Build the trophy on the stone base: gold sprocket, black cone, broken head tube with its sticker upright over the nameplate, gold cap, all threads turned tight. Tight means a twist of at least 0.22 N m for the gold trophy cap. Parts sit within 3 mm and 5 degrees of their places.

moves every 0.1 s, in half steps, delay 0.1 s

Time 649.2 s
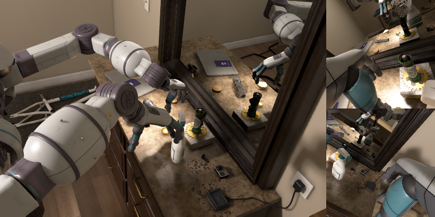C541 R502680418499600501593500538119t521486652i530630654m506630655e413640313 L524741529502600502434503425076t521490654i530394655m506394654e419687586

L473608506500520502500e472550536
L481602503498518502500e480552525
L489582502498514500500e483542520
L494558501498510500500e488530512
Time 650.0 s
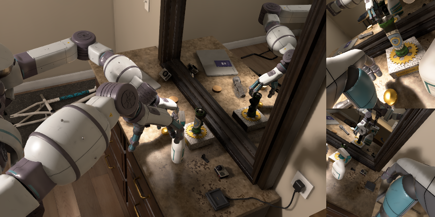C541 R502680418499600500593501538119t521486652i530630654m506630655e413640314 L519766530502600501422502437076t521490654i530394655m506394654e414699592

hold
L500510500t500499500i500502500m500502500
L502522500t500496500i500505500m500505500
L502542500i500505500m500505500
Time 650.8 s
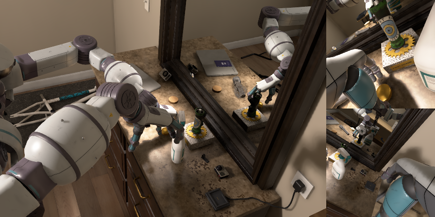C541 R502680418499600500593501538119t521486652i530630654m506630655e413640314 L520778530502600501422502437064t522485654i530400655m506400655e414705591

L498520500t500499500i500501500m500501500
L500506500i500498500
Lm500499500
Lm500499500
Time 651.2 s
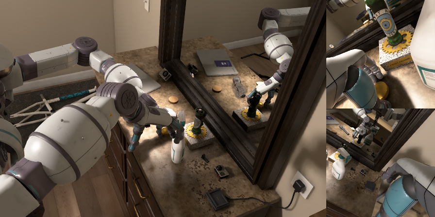C541 R502680418499600500593501538119t521486652i530630654m506630655e413640314 L519781530502600501423502437062t522483653i530400654m506400654e414707591

hold
Lt500498500i500502500m500502500
Lt500495500i500505500m500505500
hold
Lt500495500i500505500m500505500
Lt500496500i500505500m500505500
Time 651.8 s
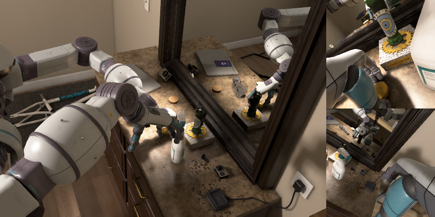C541 R502680418499600500593501538119t521486652i530630654m506630655e413640314 L519781530502600501422502437053t522479654i530405654m506406654e414707591

Lt500496500m500505500
Lt500496500i500504500m500505500
Lt500495499i500504500m500505500
Lt500495499i500504500m500505500
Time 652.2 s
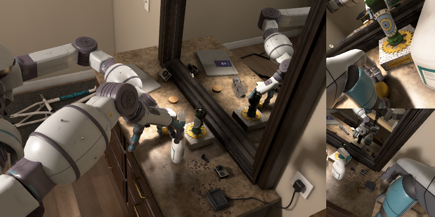C541 R502680418499600500593501538119t521486652i530630654m506630655e413640314 L519781530502600501422502437043t522475653i530411654m506412654e414707591

Lt499500500i500504500m500505500
Li500504500m500499500
Li500504500m500499500
Lt500499500i500499500m500501500
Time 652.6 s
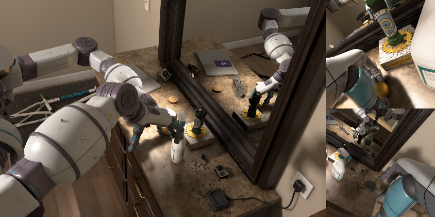C541 R502680418499600500593501538119t521486652i530630654m506630655e413640314 L520781530502600501423502437041t521475653i530415655m506413655e414707591

Lt500492499i500503499m500504499
Lt501486498i500507499m500505499
Lt501488498i500506499
Lt501488498i500507499m500505499
L500498500i500507498
L500494500t501487497
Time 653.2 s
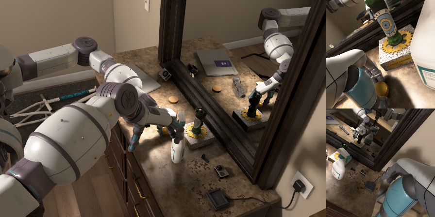C541 R502680418499600500593501538119t521486652i530630654m506630655e413640314 L519781530502600501422502437037t522473653i530416655m506415655e414707591

L500488500
L500482500
L500476500i499508498
L500470500t501487498m501505498
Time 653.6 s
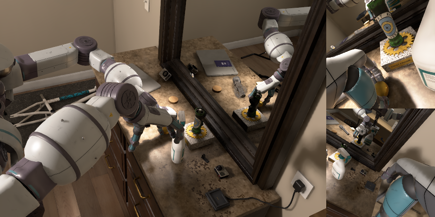C541 R502680418499600500593501538119t521486652i530630654m506630655e413640314 L519777530502600501422502437037t522473653i530416654m505415655e414705591

L500464500t501486498e500476502
L500464500t501484497i500510498m500506498
L500476500t501483497
hold
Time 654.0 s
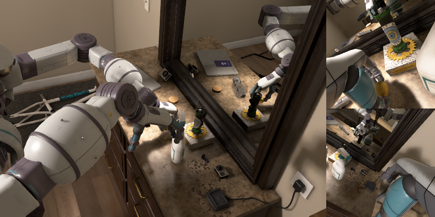C541 R502680418499600500593501538119t521486652i530630654m506630655e413640314 L519771530502600501423502437037t522473653i530416654m505415655e414702592

L500498500
hold
L500496500
L502488498
L504474499500498500500
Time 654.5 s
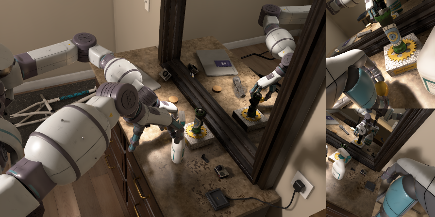C541 R502680418499600500593501538119t521486652i530630654m506630655e413640314 L519771530502600501422502437037t522472653i530416654m505415655e414701592

L506454499500494500500
L511436498500490500500e514466486
L519412495500484500500e522452477
L525394494500478500500e527446468
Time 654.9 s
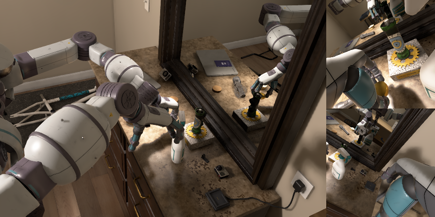C541 R502680418499600500593501538119t521486652i530630654m506630655e413640314 L521760530502600501426502433037t522472653i530416654m505415655e417695589

L532390493500474500500e533444459
L540394492502468500500e541446444
L548406489502462500500e552452425
L555420488502456500500e557458412
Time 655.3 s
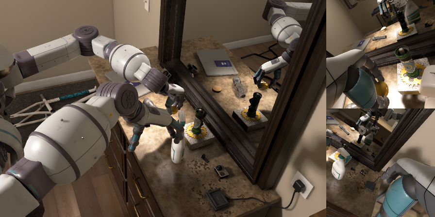C541 R502680418499600500593501538119t521486652i530630654m506630655e413640314 L528738529501600501441502419037t522472653i530416654m505415655e425684579

L560446489500452500500e561472400
L563468488500450498500
L556490489502454498500
L546504491502462498500
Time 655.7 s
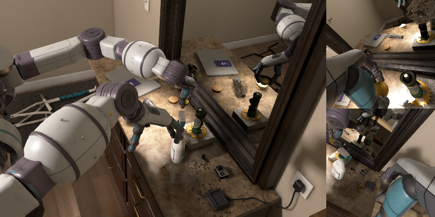C541 R502680418499600500593501538119t521486652i530630654m506630655e413639314 L541728527500600501472501404037t522472653i530416654m505415655e436681558

L533510495502472498500
L521510497502482498500
L508506499
Lt500484496
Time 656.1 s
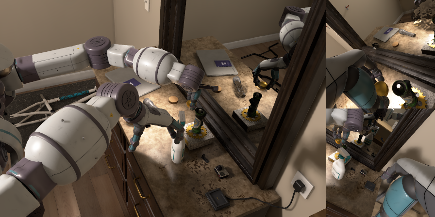C541 R503680418499600500593501538119t521486652i530630654m506630655e413640314 L547730525500600501490501401037t522472653i530416654m505415655e441682548

L500500500
hold
hold
hold
